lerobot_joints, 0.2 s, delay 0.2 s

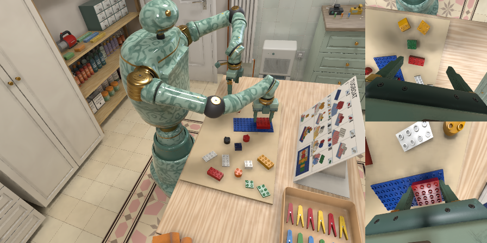R joints 80 -1 -80 54 104 -107 -14, 554 11 38, 0 0 -100, 98 22 0, 62. L joints 111 37 -108 124 121 -91 106, 379 132 132, 0 0 -100, 11 99 0, 110. Torso joints 324. Base. Camera 559 -859 834, -34 65 -68, 93 36 -13
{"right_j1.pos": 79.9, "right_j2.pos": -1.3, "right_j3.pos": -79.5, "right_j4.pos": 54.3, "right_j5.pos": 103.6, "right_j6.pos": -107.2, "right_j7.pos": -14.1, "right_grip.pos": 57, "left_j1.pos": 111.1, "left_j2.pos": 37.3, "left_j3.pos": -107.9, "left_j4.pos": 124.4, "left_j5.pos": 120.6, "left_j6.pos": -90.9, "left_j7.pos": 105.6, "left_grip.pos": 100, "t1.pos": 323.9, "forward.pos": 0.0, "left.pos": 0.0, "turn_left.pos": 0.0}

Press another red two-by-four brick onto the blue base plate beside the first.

{"right_j1.pos": 80.0, "right_j2.pos": -0.8, "right_j3.pos": -79.5, "right_j4.pos": 55.3, "right_j5.pos": 103.8, "right_j6.pos": -107.5, "right_j7.pos": -13.4, "right_grip.pos": 77, "left_j1.pos": 111.2, "left_j2.pos": 37.3, "left_j3.pos": -107.8, "left_j4.pos": 124.4, "left_j5.pos": 120.8, "left_j6.pos": -91.0, "left_j7.pos": 105.6, "left_grip.pos": 100, "t1.pos": 323.6, "forward.pos": 0.1, "left.pos": -0.1, "turn_left.pos": 0.0}
